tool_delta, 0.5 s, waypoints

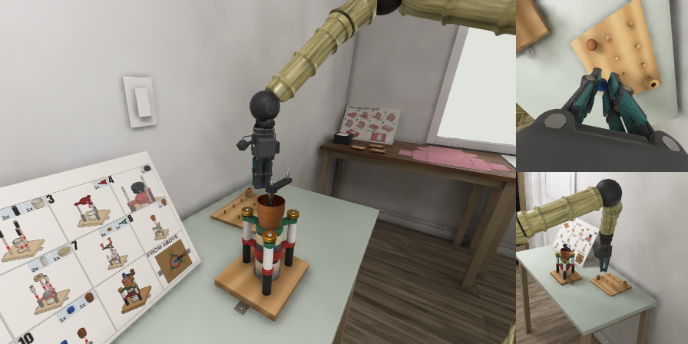R 19 291 691, -1 100 0, -27 0 96, 15. Base. Camera 423, 1 35 94, 100 -3 0

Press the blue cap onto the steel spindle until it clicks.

R524400381500499504493 B500500500
